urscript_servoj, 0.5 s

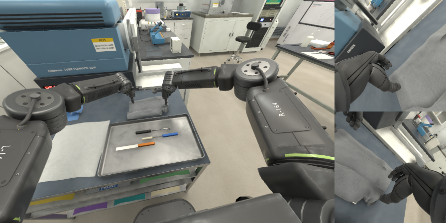R joints 102 23 -119 79 72 -51 68, 649 -102 60, -5 0 -100, 100 0 -5, 50, tips 13 8 105, 18 71 105, 3 71 105, -10 71 102, -23 72 92. L joints 94 13 -115 55 78 -46 53, 715 92 50, 0 0 -100, -100 1 0, 50, tips 13 -8 105, 18 -70 105, 3 -71 105, -11 -71 102, -23 -72 92. Torso joints 615. Base. Camera 134 -16 506, 68 -13 -72, -19 -98 0
servoj([1.7738, 0.4033, -2.0696, 1.3745, 1.2643, -0.8875, 1.1784]) # right
rq_move(97) # right
set_thumb([0.013, 0.008, 0.105]) # right
set_index([0.018, 0.071, 0.105]) # right
set_middle([0.003, 0.071, 0.105]) # right
set_ring([-0.010, 0.071, 0.102]) # right
set_little([-0.023, 0.072, 0.092]) # right
servoj([1.6485, 0.2329, -2.0152, 0.9546, 1.3584, -0.8008, 0.9316]) # left
rq_move(98) # left
set_thumb([0.013, -0.008, 0.105]) # left
set_index([0.018, -0.070, 0.105]) # left
set_middle([0.003, -0.071, 0.105]) # left
set_ring([-0.011, -0.071, 0.102]) # left
set_little([-0.023, -0.072, 0.092]) # left
set_torso([0.615])
set_base([0.000, 0.000, 0.0000])

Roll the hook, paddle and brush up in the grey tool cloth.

servoj([1.6990, 0.3151, -2.0511, 1.1779, 1.2661, -0.8307, 1.1082]) # right
rq_move(122) # right
set_thumb([0.013, 0.010, 0.105]) # right
set_index([0.018, 0.069, 0.105]) # right
set_middle([0.003, 0.069, 0.105]) # right
set_ring([-0.010, 0.064, 0.102]) # right
set_little([-0.023, 0.067, 0.092]) # right
servoj([1.6379, 0.2323, -2.0317, 0.9685, 1.3155, -0.7785, 0.9774]) # left
rq_move(122) # left
set_thumb([0.013, -0.010, 0.105]) # left
set_index([0.018, -0.069, 0.105]) # left
set_middle([0.003, -0.069, 0.105]) # left
set_ring([-0.011, -0.063, 0.102]) # left
set_little([-0.023, -0.066, 0.092]) # left
set_base([0.000, 0.000, 0.0001])
